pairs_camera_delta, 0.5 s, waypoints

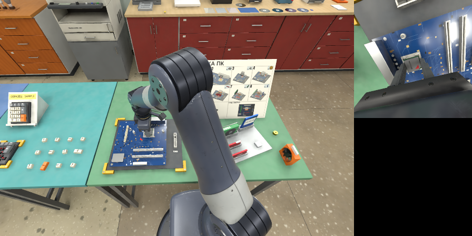R -139 61 774, 1 61 79, 3 79 -61, 39. Base. Head 0 52. Camera 688, 0 -62 -79

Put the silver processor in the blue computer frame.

position x=+0 y=+4 z=+6 grip=-5 | base forward=+0 left=+0 turn_left=+0.0
